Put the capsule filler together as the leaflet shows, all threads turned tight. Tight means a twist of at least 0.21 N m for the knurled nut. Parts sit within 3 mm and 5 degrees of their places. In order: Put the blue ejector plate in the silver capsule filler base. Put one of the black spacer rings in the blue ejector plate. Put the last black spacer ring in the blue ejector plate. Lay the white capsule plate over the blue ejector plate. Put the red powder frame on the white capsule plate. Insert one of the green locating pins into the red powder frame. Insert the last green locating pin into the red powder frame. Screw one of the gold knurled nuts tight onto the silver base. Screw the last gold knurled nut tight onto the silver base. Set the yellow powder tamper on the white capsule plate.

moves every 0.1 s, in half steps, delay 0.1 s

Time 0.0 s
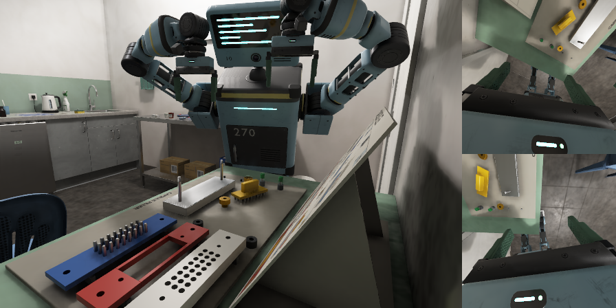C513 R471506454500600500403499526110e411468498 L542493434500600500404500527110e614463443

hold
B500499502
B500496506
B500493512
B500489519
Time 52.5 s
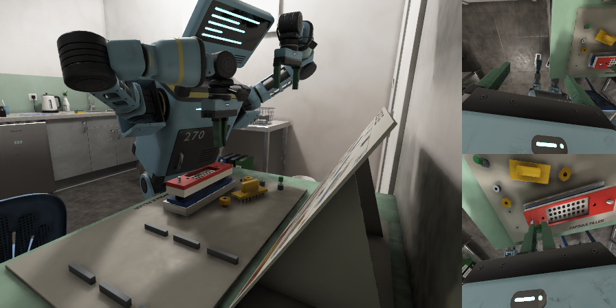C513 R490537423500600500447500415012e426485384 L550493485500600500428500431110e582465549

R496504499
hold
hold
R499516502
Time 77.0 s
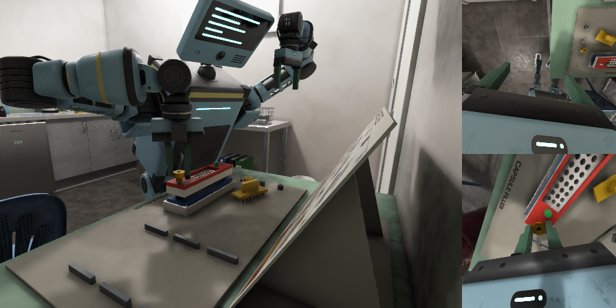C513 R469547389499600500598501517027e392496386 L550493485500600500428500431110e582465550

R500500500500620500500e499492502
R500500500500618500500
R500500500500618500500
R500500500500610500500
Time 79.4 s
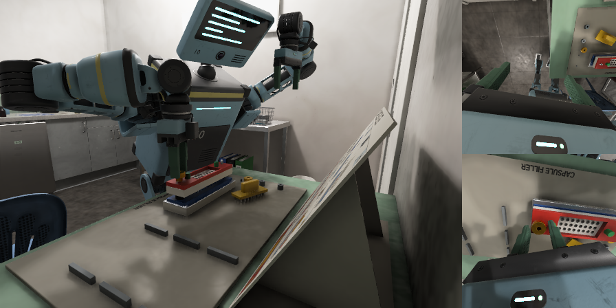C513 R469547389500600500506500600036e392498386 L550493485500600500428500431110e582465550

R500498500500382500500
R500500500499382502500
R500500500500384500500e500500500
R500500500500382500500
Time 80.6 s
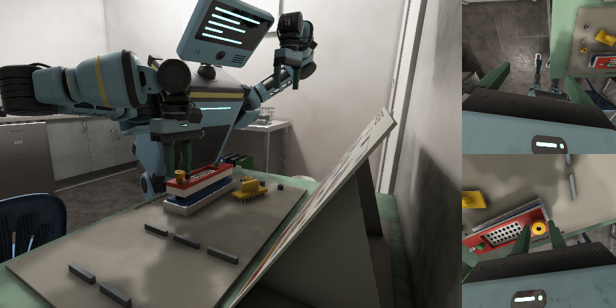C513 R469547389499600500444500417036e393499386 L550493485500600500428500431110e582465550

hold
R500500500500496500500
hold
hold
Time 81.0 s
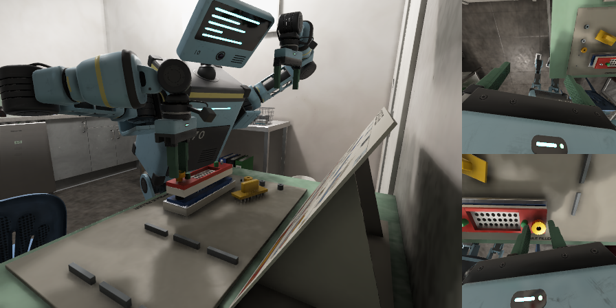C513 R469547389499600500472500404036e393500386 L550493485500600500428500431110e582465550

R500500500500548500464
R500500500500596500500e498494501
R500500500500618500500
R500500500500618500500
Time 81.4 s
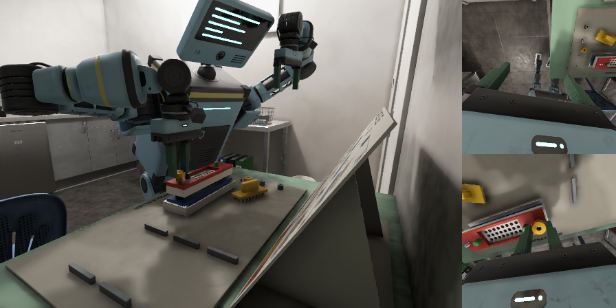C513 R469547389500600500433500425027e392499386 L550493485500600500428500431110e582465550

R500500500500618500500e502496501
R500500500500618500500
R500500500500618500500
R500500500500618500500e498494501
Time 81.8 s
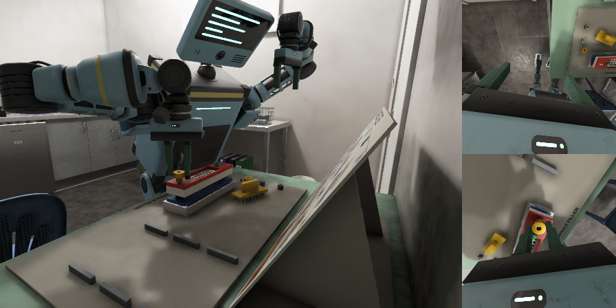C513 R469547389500600500400500503027e392499386 L550493485500600500428500431110e582465550

R500500500500618500500
R500500500500618500500
R500500500500618500500e498492501
R500500500500618500500
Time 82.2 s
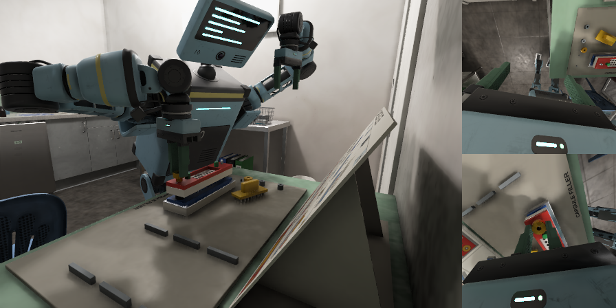C513 R469547389499600500438500578027e392498386 L550493485500600500428500431110e582465550

R500500500500618500500
R500500500500618500500
R500500500500618500500
R500500500500618500500e498494501
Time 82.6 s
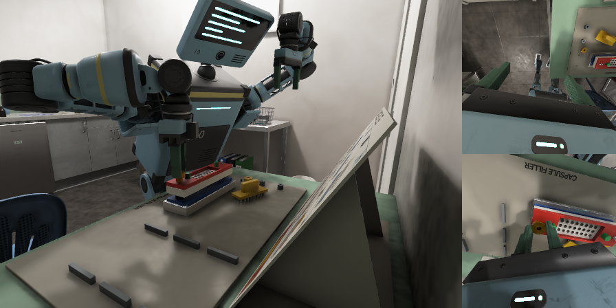C513 R469547389499600500520500598027e392497386 L550493485500600500428500431110e582465550

R500500500500618500500
R500500500500618500500
R500500500500618500500e498494501
R499500502500618500500
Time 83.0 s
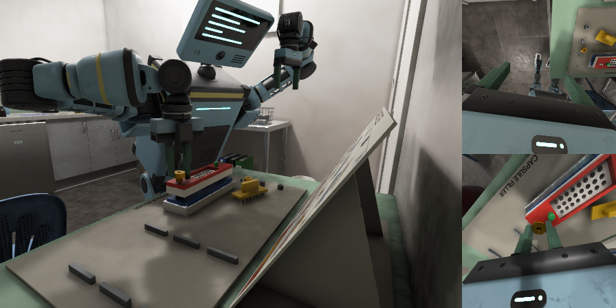C513 R469547389499600500588501548027e392497386 L550493485500600500428500431110e582465550

R499500502500618500500
R499500502500618500500e498492501
R500500500500618500500
R500500500500618500500
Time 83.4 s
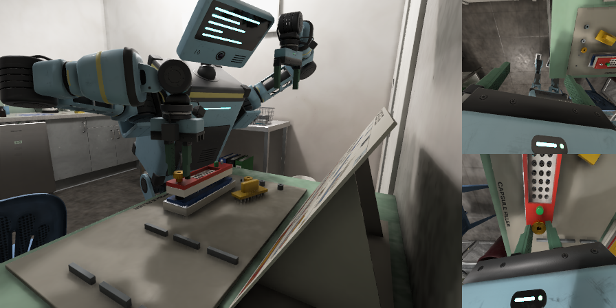C513 R469547389499600500593501463027e392495386 L550493485500600500428500431110e582465550

R500500500500618500500
R500500500501610498500e495494503
R500500500501570498500
R500500500500526500500
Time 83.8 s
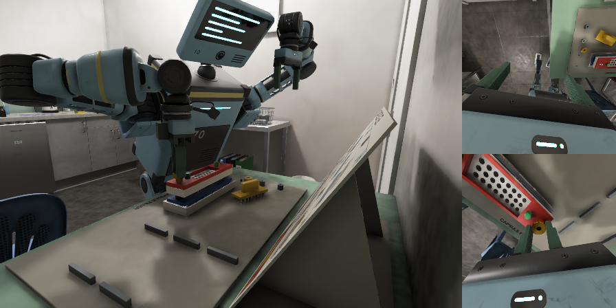C513 R469547389500600500538500408027e392495387 L550493485500600500428500431110e582465550

hold
hold
R500500500500452500510
R500500500500404500509
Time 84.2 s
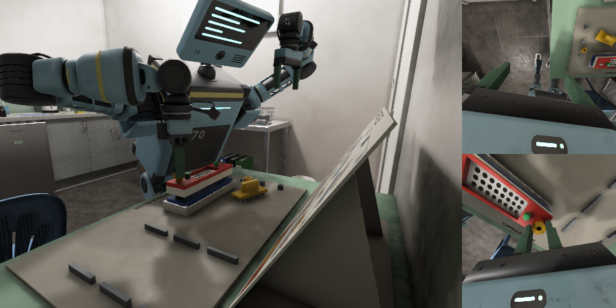C513 R469547389499600500537500407027e392494387 L550493485500600500428500431110e582465550

R500500500500386500500
R500500500500384500500e500500500
R500500500500382500500
R500498500498382499500
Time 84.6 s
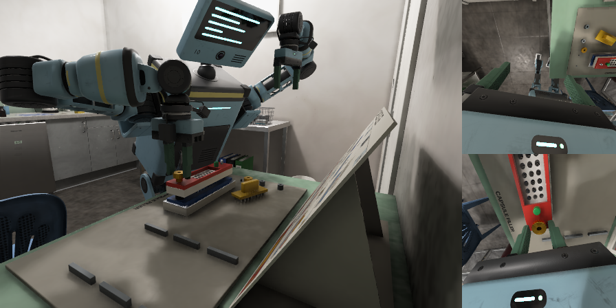C513 R469547389499600500590501456036e392495386 L550493485500600500428500431110e582465550

R500500500498382499500
R500500500500382500500e500502500
R500500500499384502500
R500498500500384500500
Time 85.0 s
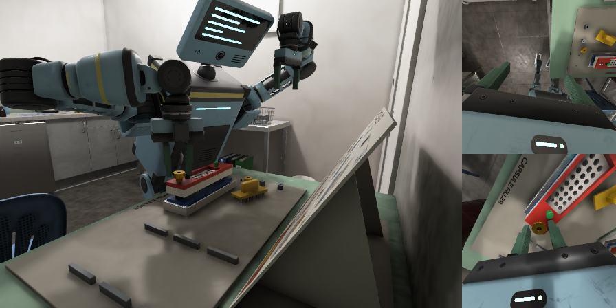C513 R469547389499600500587500550036e392496386 L550493485500600500428500431110e582465550

R500500500500382500500e502498501
R500500500500382500500
R500500500500382500500
R500502500500384500500
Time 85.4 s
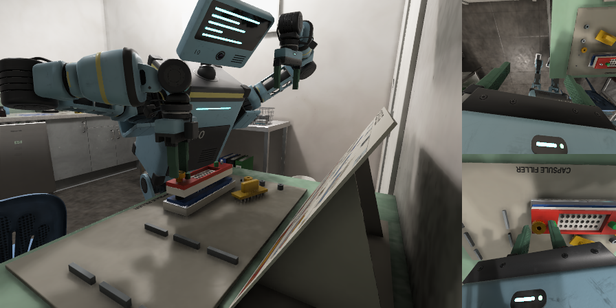C513 R469547389499600500518500598036e392497386 L550493485500600500428500431110e582465550

R500500500500384500500e498504499
R500500500500384500500
R500500500500382500500
R500500500500382500500e502498501
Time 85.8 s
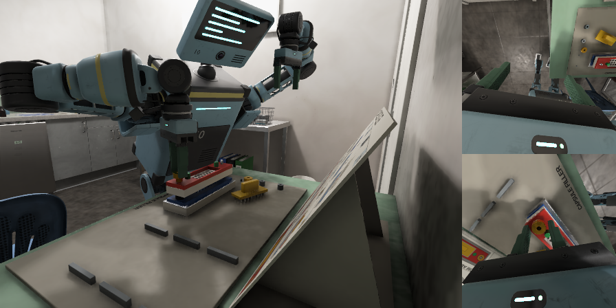C513 R469547389500600500437500578036e392498386 L550493485500600500428500431110e582465550

R500498500500384500500
R500498500500384500500
R500502500500382500500
R500500500500382500500e502498501
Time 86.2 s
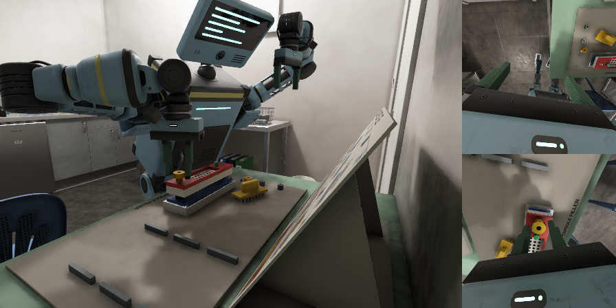C513 R469546389500600500401500513036e392499386 L550493485500600500428500431110e582465550

R500500500499382502500
R500498500500384500500
R500500500500384500500
R500500500500392500500e500500500
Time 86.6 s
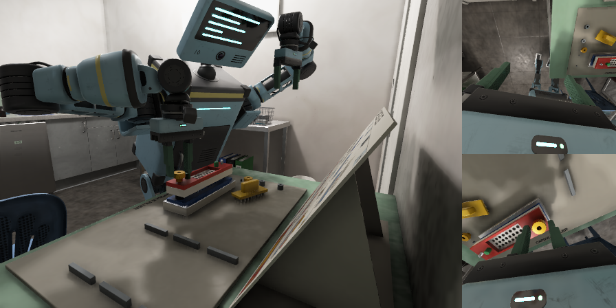C513 R469546389500600500433500425036e393499386 L550493485500600500428500431110e582465550

R500500500500430500500
hold
hold
hold
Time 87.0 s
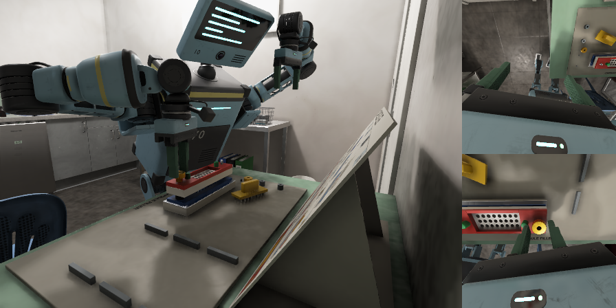C513 R469546389500600500469500405036e392499386 L550493485500600500428500431110e582465550

R500500500500548500464
R500500500500596500500
R500500500500616500500
R500500500500618500500e498494501
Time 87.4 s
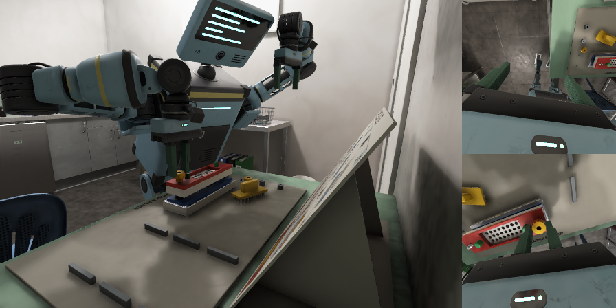C513 R469546389500600500431500428027e392499386 L550493485500600500428500431110e582465550

R500500500500616500500
R500500500500616500500
R500500500500618500500e498494501
R500500500500618500500
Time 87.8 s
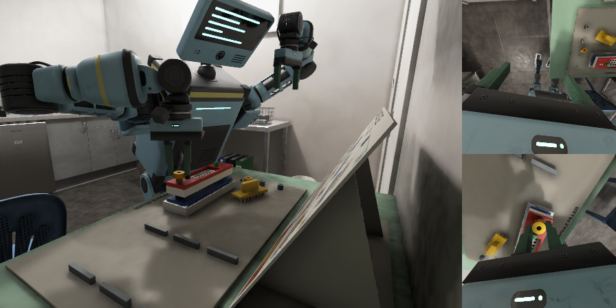C513 R469546389500600500400500505027e392499386 L550493485500600500428500431110e582465550

R500500500500618500500
R500500500500618500500
R500500500500618500500e498492501
R500500500500618500500
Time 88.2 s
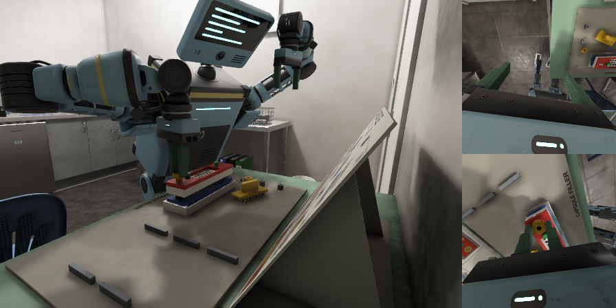C513 R469547389499600500440500580027e393498386 L550493485500600500428500431110e582465550

R500500500500616500500
R500500500500618500500
R500500500500618500500e498494501
R500500500500616500500
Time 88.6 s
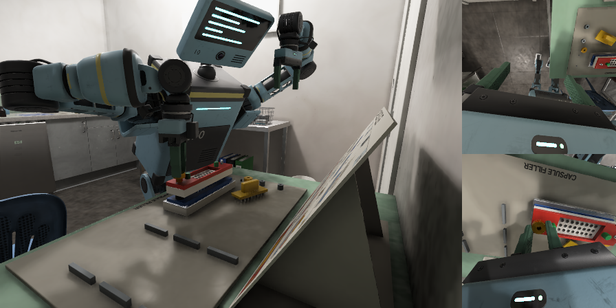C513 R469547389499600500522500598027e393498386 L550493485500600500428500431110e582465550

R500500500500616500500
R500500500500618500500e496496501
R499500502500618500500
R500500500500618500500
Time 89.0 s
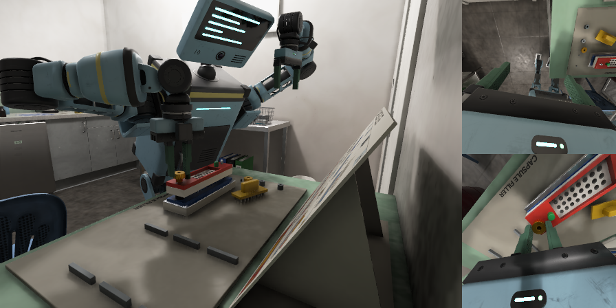C513 R469547389499600500583501556027e392496386 L550493485500600500428500431110e582465550

R500500500500618500500e498494501
R500500500500618500500
R500502500500618500500
R499502502500618500500e498494501
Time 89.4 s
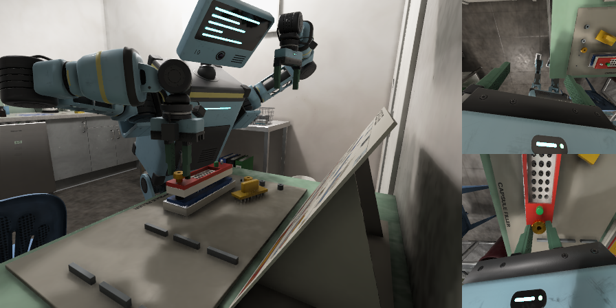C513 R469547389499600500593501463027e392495386 L550493485500600500428500431110e582465550

R499502502500616500500
R500502500500608500500
R500500500500568500500
R500500500500526500500
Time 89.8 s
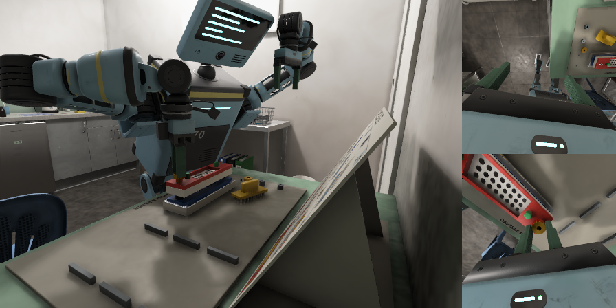C513 R469547389499600500538500408027e392495386 L550493485500600500428500431110e582465550

hold
hold
R499500502500452500510
R500500500500406500509e496498501
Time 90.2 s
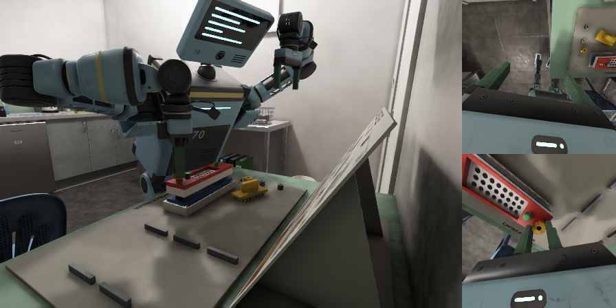C513 R469547389499600500537500407027e392495386 L550493485500600500428500431110e582465550

R500500500500386500500
R500500500500384500500
R500500500500384500500
R500500500500386500500e502498501
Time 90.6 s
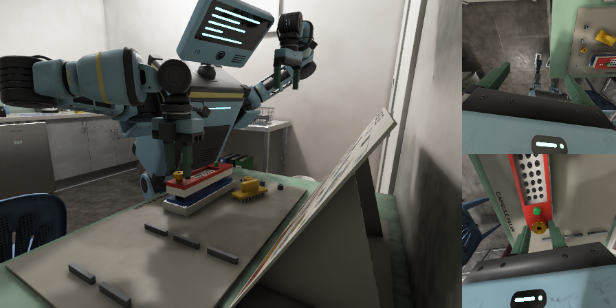C513 R469547389499600500594501465036e392495386 L550493485500600500428500431110e582465550

R500500500500386500500
R500500500500384500500
R500500500500384500500
R500500500500384500500e498502499
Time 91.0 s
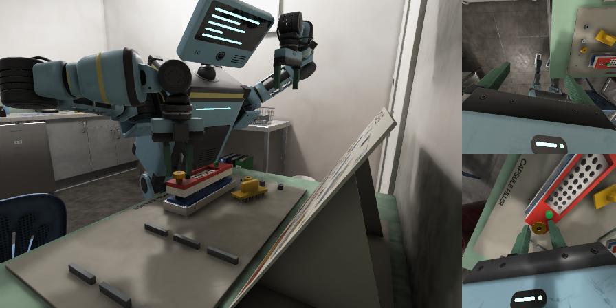C513 R469547389499600500588501548036e392496386 L550493485500600500428500431110e582465550

R500500500500384500500
R500498500500386500500
R500500500500386500500e500502500
R500500500500384500500
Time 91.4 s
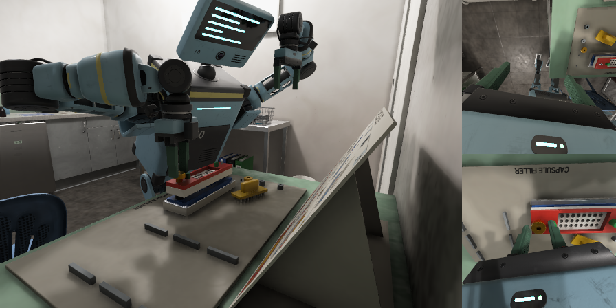C513 R469547389499600500522500598036e392497386 L550493485500600500428500431110e582465550

R500500500500384500500
R500500500500384500500e498504499
R500500500500384500500
R500500500500384500500
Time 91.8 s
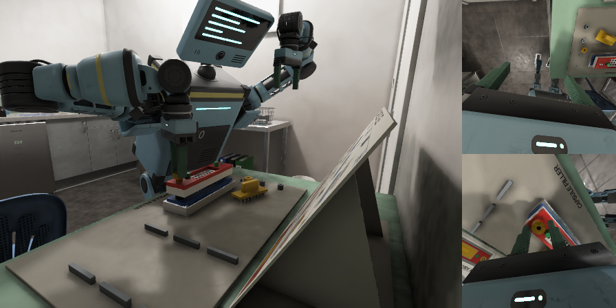C513 R469546389499600500441500580036e392498386 L550493485500600500428500431110e582465550

R500500500500384500500e502500501
R500500500500384500500
R500500500500384500500
R500500500499384502500e498500499
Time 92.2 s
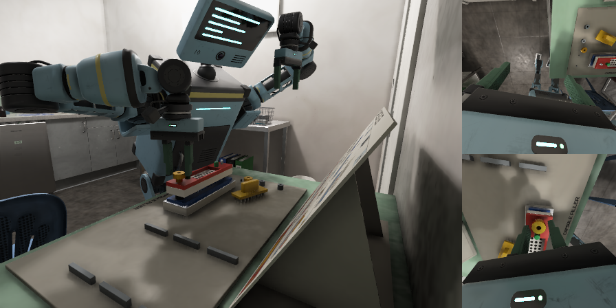C513 R469547389500600500400500508036e392498386 L550493485500600500428500431110e582465550

R500500500499384502500
R500500500500384500500
R500500500500384500500
R498500499500392500500e502500501
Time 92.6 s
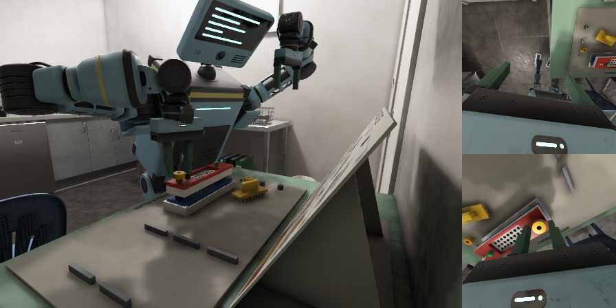C513 R469547389500600500429500430036e392499386 L550493485500600500428500431110e582465550

R500500500499432502500
hold
R500500500
hold
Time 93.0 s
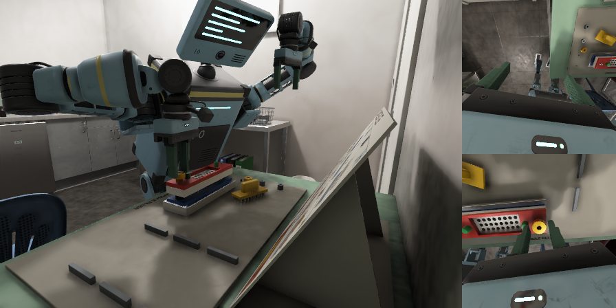C513 R469547389499600499463499407036e393499386 L550493485500600500428500431110e582464550

R500500500500508500464
R500500500501546498500
R500500500501588498500
R500500500500608500500e498494501
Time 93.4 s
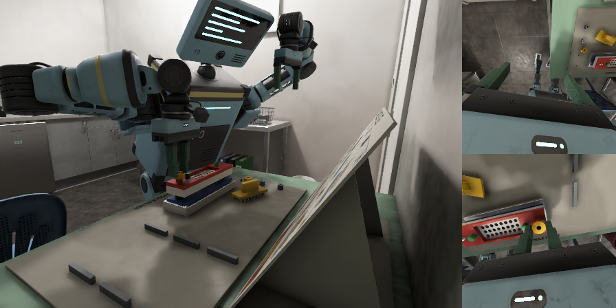C513 R469546389499600500450499413027e392499386 L550493485500600500428500431110e582464550

R500500500500612500500
R500500500500614500500
R500500500500612500500
R500500500500612500500e496494501
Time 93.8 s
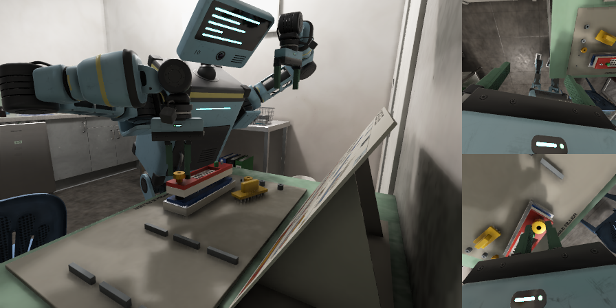C513 R469547389499600499403499477026e393499386 L550493485500600500428500431110e582465550

R500500500501612498500
R498500499501614498500
R498500499500614500500e498496501
R498500499500612500500
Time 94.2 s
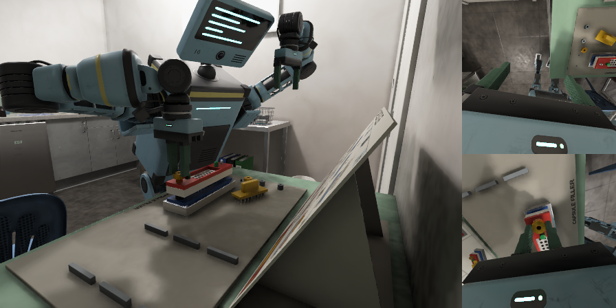C513 R469547389500600500424500565026e392498386 L550493485500600500428500431110e582465550

R498500499500612500500
R498500499500614500500e498494501
R498500499500614500500
R498498501500612500500
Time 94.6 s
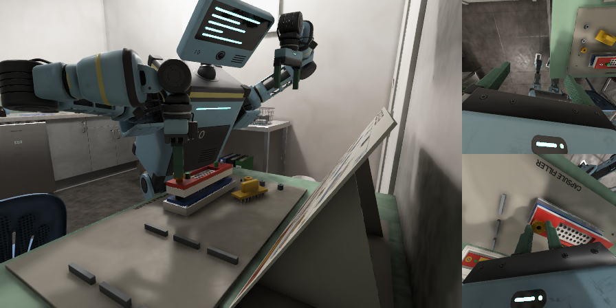C513 R469547389500600500496500600026e392497386 L550493485500600500428500431110e582465550

R498498501500612500500
R498498501500612500500e499492502
R498498501500614500500
R499498502502614501500
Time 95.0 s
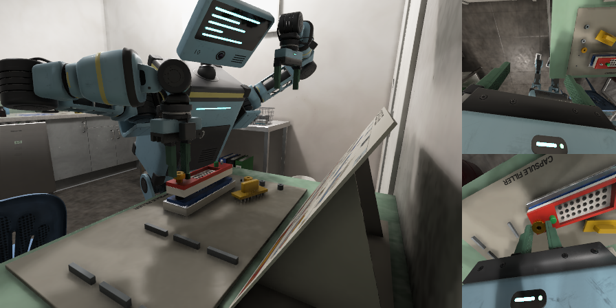C513 R469547389500600499571501570027e392497386 L550493485500600500428500431110e582465550

R500498500500614500500
R501500498500614500500e499490502
R500500500500612500500
R500500500500614500500
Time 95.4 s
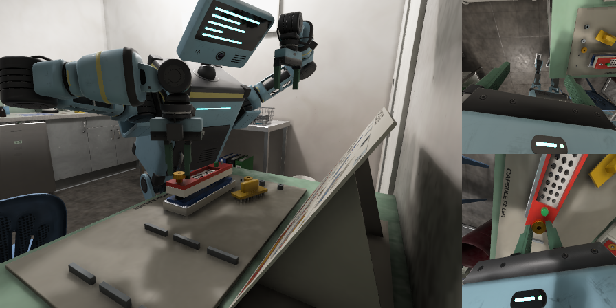C513 R469546389499600500600501495028e392496386 L550493485500600500428500431110e582465550

R500500500500606500500
R498500499500568500500
R498500499500526500500
hold
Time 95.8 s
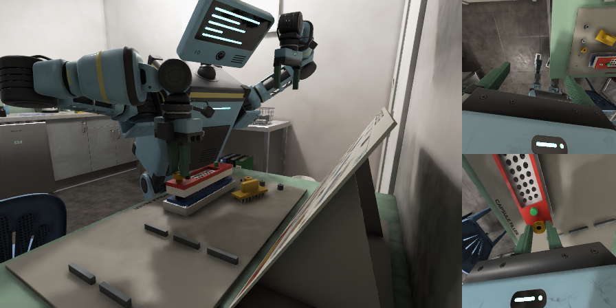C513 R469546389499600500579500439027e392495386 L550493485500600500428500431110e582465550

hold
R499500502500530500500
R499500502500562500500e499490502
R500500500500574500500
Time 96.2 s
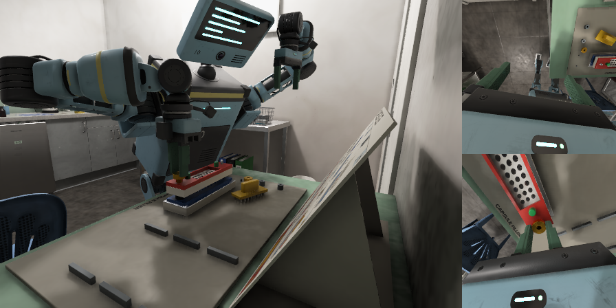C513 R469546389499600500569500427027e392495386 L550493485500600500428500431110e582465550

R500500500500572500500
R498500499500546500500
hold
R499500502
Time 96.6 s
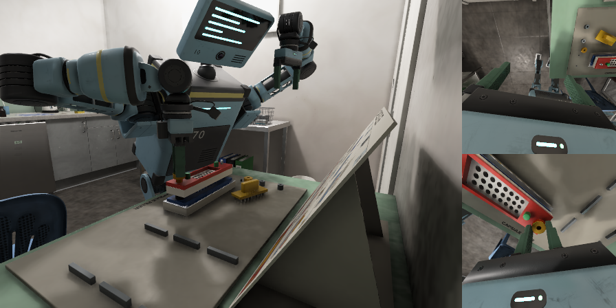C513 R469546389499600500535500406027e392494387 L550493485500600500428500431110e582465550

R499500502500500500500
hold
R499500502500500500510
hold
R500500500
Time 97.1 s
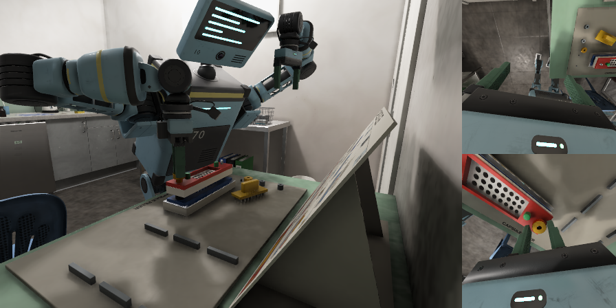C513 R469546389499600500534500406037e392494387 L550493485500600500428500431110e582465550

hold
R500498500500498500509
R505482505500482500500
R513468514500462500500
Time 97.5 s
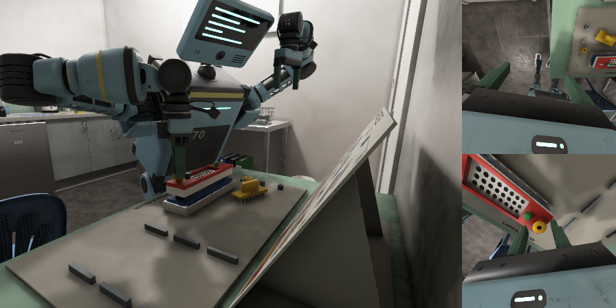C513 R469546390499600500536500407046e392494387 L550493485500600500428500431110e582465550

R526476526500438500500
R534492534500418500500e536486491
R530502533500410500500e535488493
R526502526500408500500e527494493
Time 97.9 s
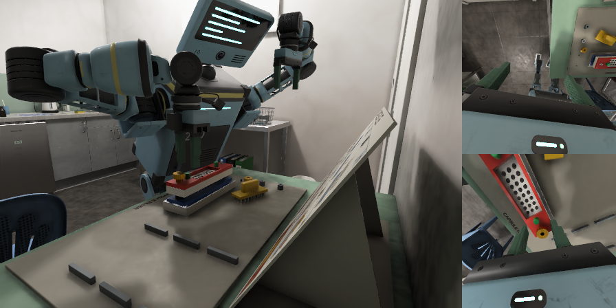C513 R475542395499600499576500435046e397492385 L550493485500600500428500431110e582465550

R523502523500408500500e524494494
R523502523500408500500
R525502528500408500500
R527502528501408498500
